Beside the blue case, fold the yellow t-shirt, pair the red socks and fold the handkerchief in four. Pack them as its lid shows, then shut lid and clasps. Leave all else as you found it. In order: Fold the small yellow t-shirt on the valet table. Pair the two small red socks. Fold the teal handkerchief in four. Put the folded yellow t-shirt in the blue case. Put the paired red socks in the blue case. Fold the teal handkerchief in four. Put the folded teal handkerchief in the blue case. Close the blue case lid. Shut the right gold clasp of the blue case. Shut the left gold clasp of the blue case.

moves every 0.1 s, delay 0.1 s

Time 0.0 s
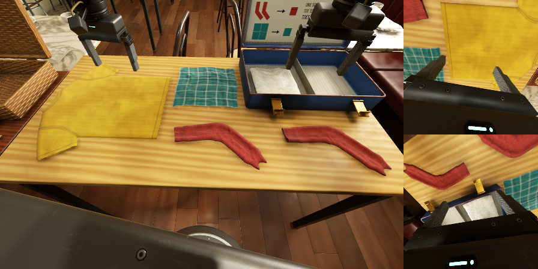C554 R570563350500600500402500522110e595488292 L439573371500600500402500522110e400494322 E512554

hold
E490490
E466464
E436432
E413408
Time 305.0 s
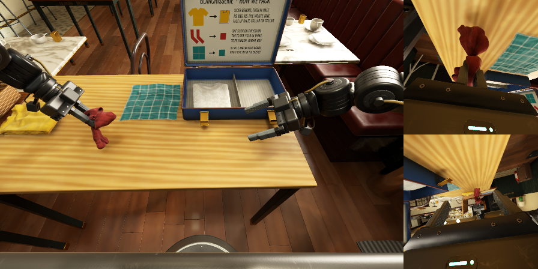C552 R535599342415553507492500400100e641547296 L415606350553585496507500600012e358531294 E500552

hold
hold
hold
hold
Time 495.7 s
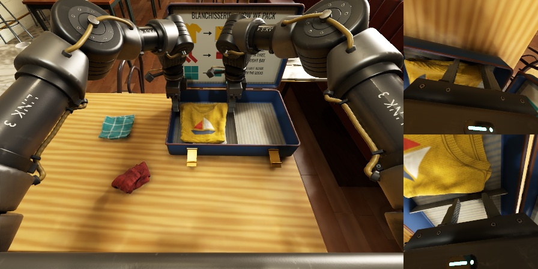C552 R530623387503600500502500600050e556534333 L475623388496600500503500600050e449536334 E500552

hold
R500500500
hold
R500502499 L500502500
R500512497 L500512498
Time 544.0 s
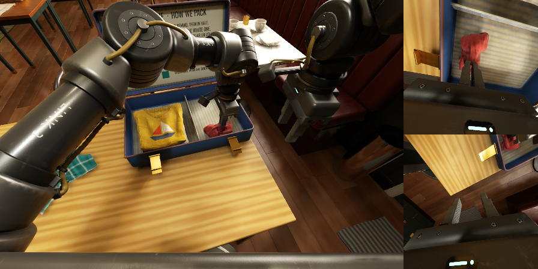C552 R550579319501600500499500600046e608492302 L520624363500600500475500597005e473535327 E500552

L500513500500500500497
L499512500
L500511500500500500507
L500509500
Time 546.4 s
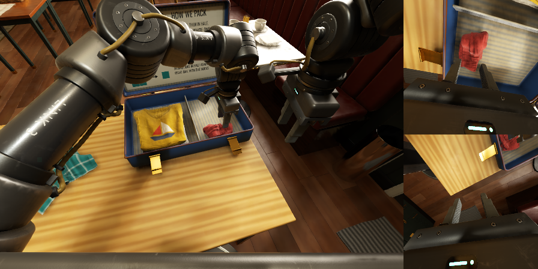C552 R550580319501600500499500600046e608493302 L520618363500600500475500597043e473532326 E500552

hold
L500500500
hold
R500500500500501500500 L500500500
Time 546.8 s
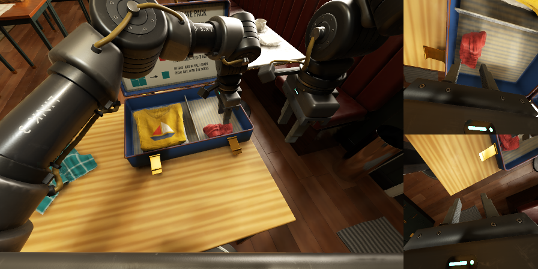C552 R550580319501600500499500600046e608493302 L520615363500600499475501597043e472529326 E500552

R500500500500504500500 L500496500
R500500500500508500500 L499493500
R499500500500510500500 L499491500
R499500499500511500500 L499490499500500500497
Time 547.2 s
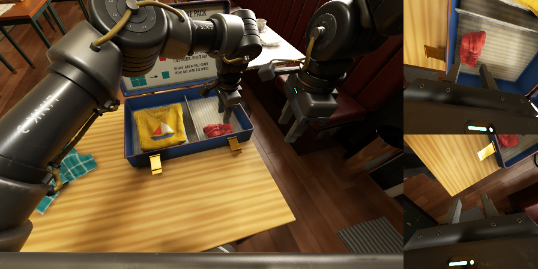C552 R550580319501600500507500600046e608493302 L520613363500600500475500597043e473529326 E500552

R500499499500513500500 L500488499
R500499500500517500500 L499486499
R500500500500519500500 L499487499
R500501500500519499500 L498489500501499501500
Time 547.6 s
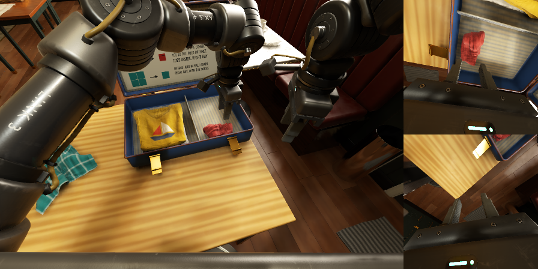C552 R550580319500600500528500596046e608493302 L520608363500600500475500597040e472525325 E500552

R499501501500519499500 L497492500
R499501502500519500500e497498500 L496495499
R498501503500519500500 L492498499
R498502504500520499497 L488499498500500499500
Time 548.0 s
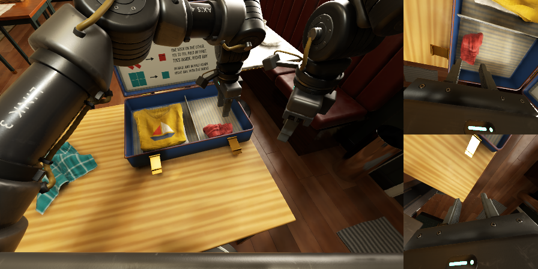C552 R550580319501600499553500585046e607493303 L519605363499600500474499597040e471523324 E500552

R497503505500519499500 L482501498
R496504506500519500500 L476502498500499498497e467493508
R496504507499519500500 L472502497500499498497e463493508
R496505508499520500500 L469501496501499498500
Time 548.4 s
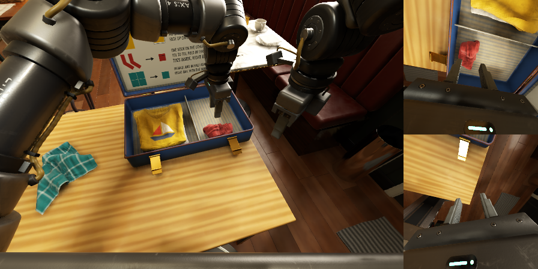C552 R549581321501600498574500567043e605494304 L511606362501600501473500596037e462521327 E500552

R495505509500519499500 L470501496
R495506510500519499500 L470502496500500498500
R495507510500519500500 L473501497500500498500
R494507511500519500500 L474501497
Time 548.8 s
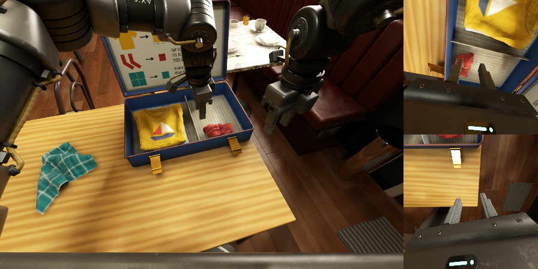C552 R547584325502600497590500543043e603496308 L498606360504600502473499596037e445520330 E500552

R494507511500519500500e493504507 L476501497500499499500
R494508512499519500500e491505508 L475501497
R493508513499519500500 L475501497500499499500
R492509514500520500497 L475501497500500498500
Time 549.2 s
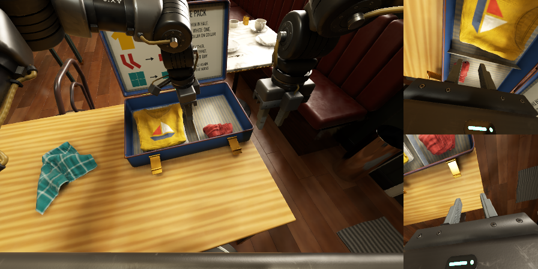C552 R544587330501600496599500517043e600498311 L488607359506600502472500596037e433520331 E500552

R493509514500519500497 L476502497500500498500
R493508514500519500500 L477502498
R493508514500519500500 L485501498
R493508514500518500500 L494500499500499500500
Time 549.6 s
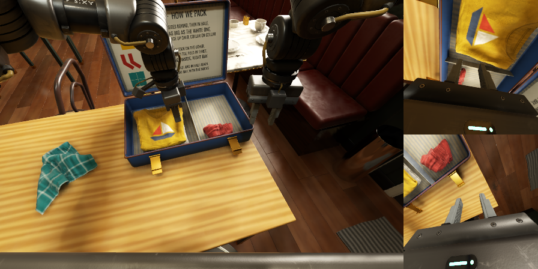C552 R541591336500600495599500489040e597502315 L478608359508600502471500596037e421520330 E500552

R496506509500512500500
L501500500500500500500
hold
hold
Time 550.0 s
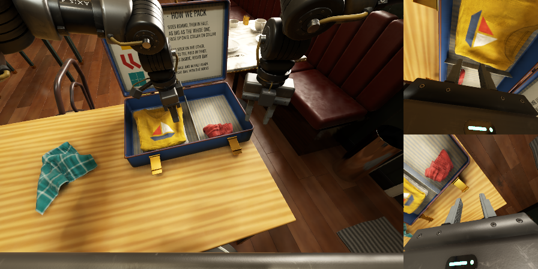C552 R540593339499600495597500475040e595505317 L478608358508600503471500596037e420520330 E500552

hold
hold
R497504506500507500500
R493508512499515500500
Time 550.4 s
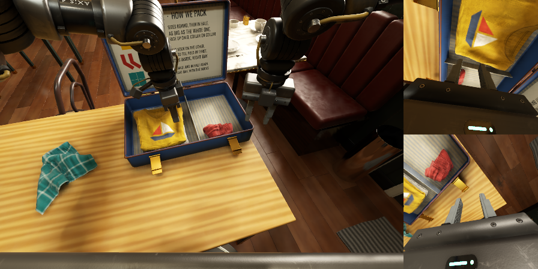C552 R540593339499600496597500475040e595505318 L478608358508600503471500596037e420520330 E500552

R492510515499519500500
R492509515500519500500e491507507
R493508514500519500500e492507506
R493508513500519501500e493508506
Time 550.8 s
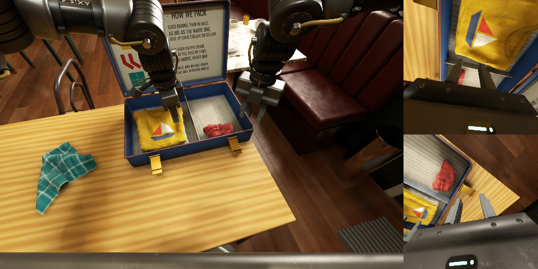C552 R537597345498600495587500450040e591508321 L478608358508600503471500596037e420520330 E500552

R492508513500519501500
R493508514500520500500
R493508513500519500500
R493508512500519500500
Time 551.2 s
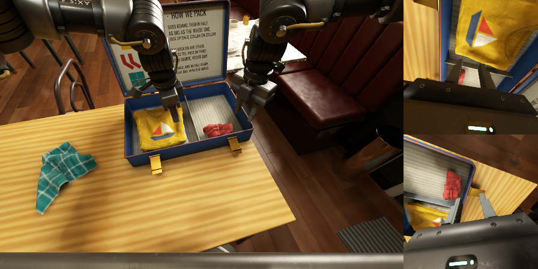C552 R534600351496600495569500428040e588512323 L478607358508600503471500596037e420520330 E500552

R494507511500519501500
R495506511500519501497
R495506511500519500500
R495506509500519500500
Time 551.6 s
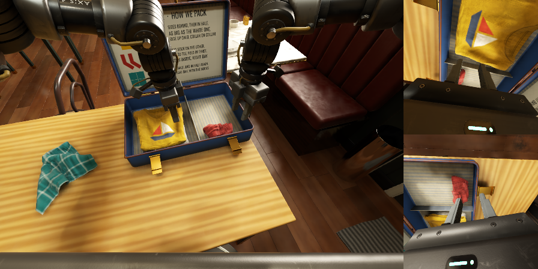C552 R531603356494600497547500412040e586516326 L478607358508600503471500596037e420520330 E500552

R495505508500519500500
R496504508500520501500
R496504507500519501500
R497504506500519501500
